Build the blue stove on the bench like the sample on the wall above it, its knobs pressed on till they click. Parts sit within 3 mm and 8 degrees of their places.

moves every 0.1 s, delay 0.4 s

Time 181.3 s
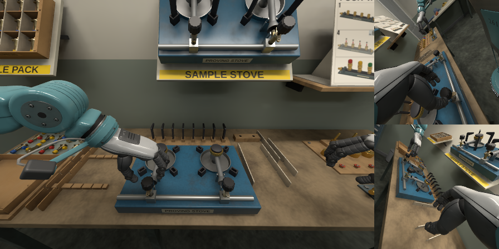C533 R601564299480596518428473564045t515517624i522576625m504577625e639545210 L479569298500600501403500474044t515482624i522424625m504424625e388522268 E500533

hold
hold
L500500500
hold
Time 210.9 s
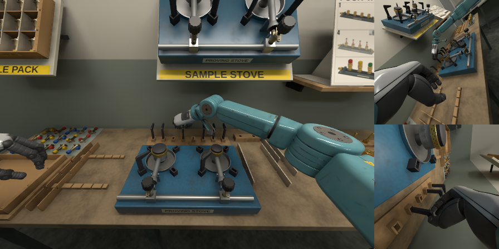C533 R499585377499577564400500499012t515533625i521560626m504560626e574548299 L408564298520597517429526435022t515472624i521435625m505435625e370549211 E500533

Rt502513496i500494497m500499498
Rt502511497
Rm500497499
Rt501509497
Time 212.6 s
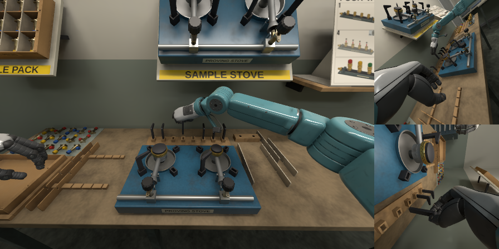C533 R499570367488569572401496488004t515536624i522555626m504555626e586542296 L408564298520597517429526435022t515472624i521435625m505435625e370549211 E500533

R492501449494477495500e500504500
R492502451495477496500e498504501
R494505460497480497500t502509497i498492497
R495508471498485498500
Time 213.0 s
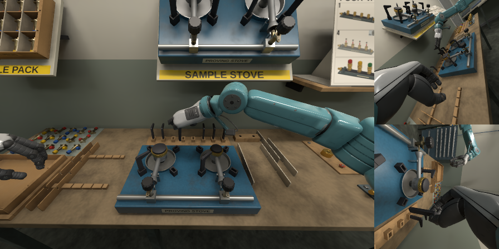C533 R497564348473569567406497466004t515536624i522555626m504555626e594541293 L408564298520597517429526435022t515472624i521435625m505435625e370549211 E500533

R497510483499492499500
R499509492
R500506498500499500500
R500503500
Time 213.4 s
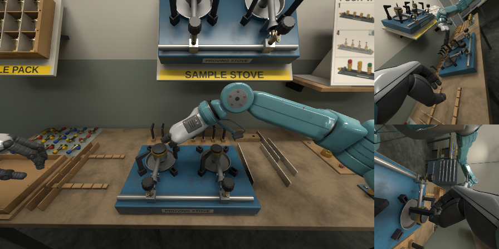C533 R493565324457576550424499435004t515536624i522555626m504555626e595543293 L408564298520597517429526435022t515472624i521435625m505435625e370549211 E500533

hold
hold
R500500500
hold
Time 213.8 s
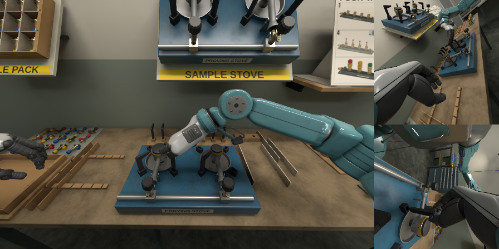C533 R492569319454576546429500430004t516536624i520555626m504555625e595546293 L408564298520597517429526435022t515472624i521435625m505435625e370549211 E500533

hold
R500501500500498500500
R500503500500497500500
R500504500500498501500
R500504499500498501500
R500506499
R500507500
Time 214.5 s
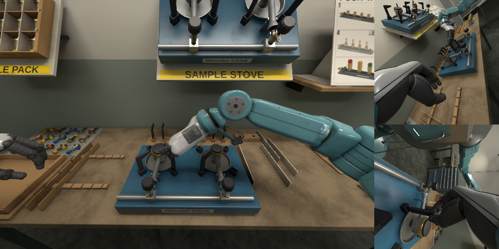C533 R492570319454576545430500429004t516536624i520555626m504555625e594546293 L408564298520597517429526435022t515472624i521435625m505435625e370549211 E500533

R500505500
hold
hold
hold
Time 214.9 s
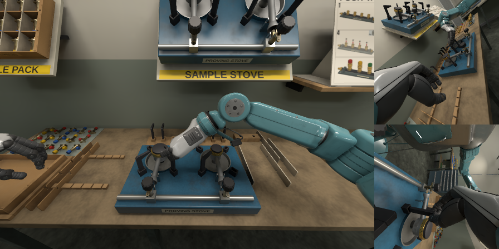C533 R492572319452576544432499427004t516536624i520555626m504555625e594549293 L408564298520597517429526435022t515472624i521435625m505435625e370549211 E500533

R500505500
R500510500
R500510500
R500507500
R500504500
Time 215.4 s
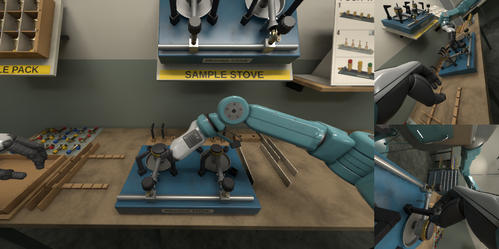C533 R492573319452576544432499427004t516536624i520555626m504555625e594549293 L408564298520597517429526435022t515472624i521435625m505435625e370549211 E500533

hold
hold
hold
Rt500505499i500496499m500499500
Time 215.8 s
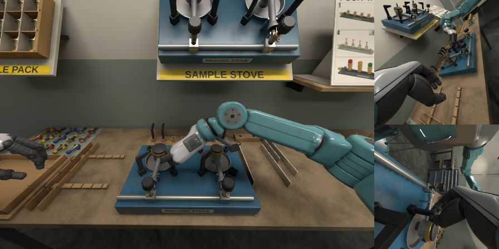C533 R492577319452576544432499427004t516536624i520555626m504555625e595552293 L408564298520597517429526435022t515472624i521435625m505435625e370549211 E500533

R500498500t499500500i500499500m500499500
R500494500t500499500i500501500m500501500
R500491500t500499500i500502500m500502500e501491500
R500488499t500498500i500502500m500503500
R501486500t500497500i500503500m500503500
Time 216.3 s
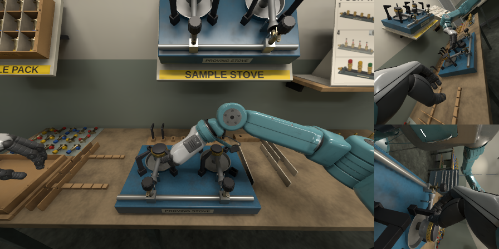C533 R492577319452576544432499427005t515536624i521555626m504555626e595552293 L408564298520597517429526435022t515472624i521435625m505435625e370549211 E500533

R502485502500501500500t500492500i500510500m500509500
R505487507500503500500t500492500i500510500m500510500
R516491519500508500500t500495500
R526496531500514500500
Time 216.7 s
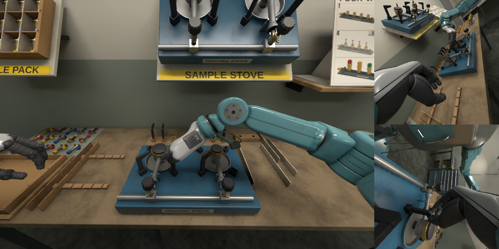C533 R492573319452576544432499427009t515534625i521557626m504558626e595549293 L408564298520597517429526435022t515472624i521435625m505435625e370549211 E500533

R531503537500517501500
R532509538501517501500e517501491
R532514537501517501500i501500499e516502491
R531517536501517501500
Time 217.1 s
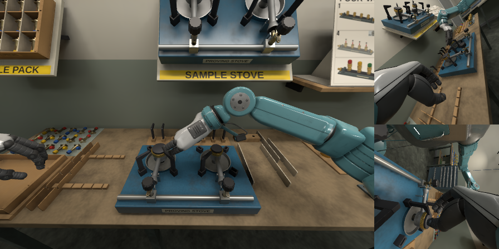C533 R497568325456576548426499433026t515526625i521567626m504567626e596546293 L408564298520597517429526435022t515472624i521435625m505435625e370549211 E500533

R531518536500517500500
R531515537500516500500
R530509539501516500500
R530504541501516500500
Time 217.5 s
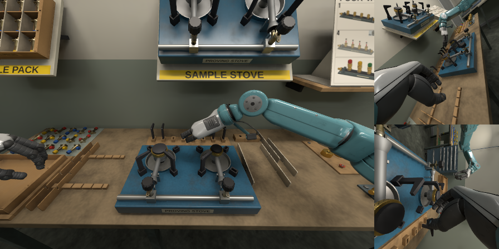C533 R511573342468575558411498454027t515526625i521567626m504568626e604547289 L408564298520597517429526435022t515472624i521435625m505435625e370549211 E500533

R528500541499516499500e495493503
R526499539499515499500e491492506
R520501532499512499500e490495506
R514505523499508499500
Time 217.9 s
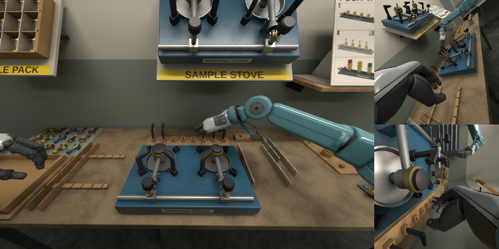C533 R525578359483575564403498477027t515526625i522568625m504568626e606549287 L408564298520597517429526435022t515472624i521435625m505435625e370549211 E500533

R508507513500505499500
R504507506500503499500
R501505502
R500503501
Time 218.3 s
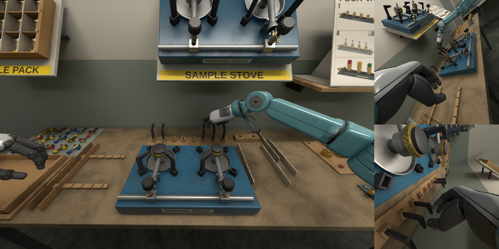C533 R536579375497576564400499496027t515526625i522568625m504568626e603548289 L408564298520597517429526435022t515472624i521435625m505435625e370549211 E500533

hold
hold
hold
R500502499t500506500i500496500m500494499
